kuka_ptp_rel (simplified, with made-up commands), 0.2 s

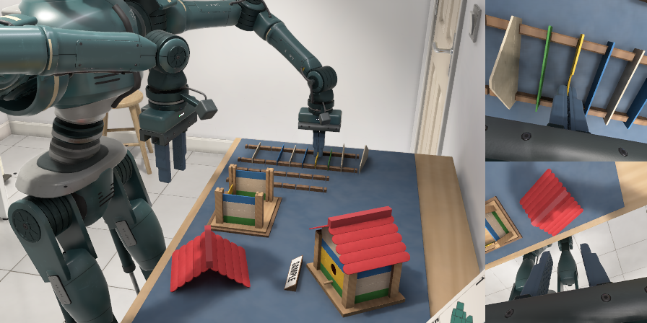R joints 126 54 -119 125 -72 79 -115, 359 -207 1080, -2 1 -100, -1 -100 -1, 40. L joints 86 62 -114 88 -92 63 -53, 458 396 869, 0 1 -100, -98 -17 0, 1. Torso joints 457. Base. Camera 813 -945 1513, -36 82 -44, 92 39 -1

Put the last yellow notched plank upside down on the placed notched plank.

R: PTP_REL {A1 -2.33, A2 -2.81, A3 1.64, A4 -5.27, A5 5.23, A6 -0.15, A7 -0.71}
R: GRIP(29.8)
L: PTP_REL {A1 1.95, A2 1.18, A3 0.83, A4 1.65, A5 0.23, A6 2.57, A7 0.17}
L: GRIP(0.2)
